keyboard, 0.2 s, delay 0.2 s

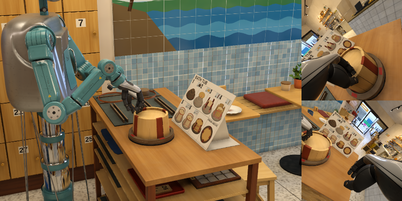R -88 601 1614, 0 100 1, 97 0 24, 19, tips 15 30 125, 21 64 126, 4 64 125. L -91 731 1910, 1 100 0, -96 1 28, 6, tips 15 -38 124, 21 -58 125, 4 -59 125. Base. Camera 864, 0 33 94, 100 1 0

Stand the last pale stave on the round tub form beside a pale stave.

L> x1 thumb -1 11 3 index 0 -7 3 middle 0 -3 1
